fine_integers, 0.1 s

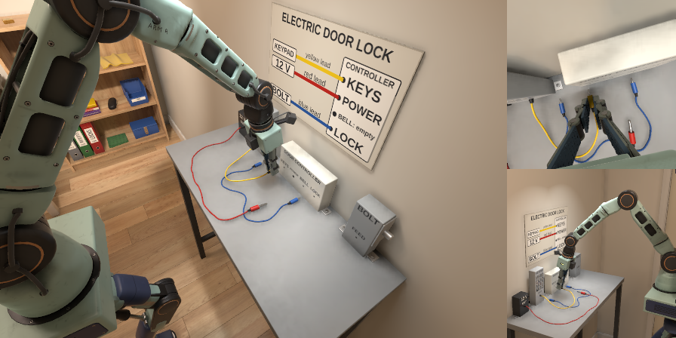R 586 142 62, 24 2 -97, 8 -100 0, 11. Base. Camera 260 -351 615, 34 64 -69, 89 -46 0
58613,14250,6171,-31047,-1174,-3812,1067,0,0,0

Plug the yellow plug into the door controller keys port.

59049,13869,6175,-31067,-1173,-3678,0,-3,17,1
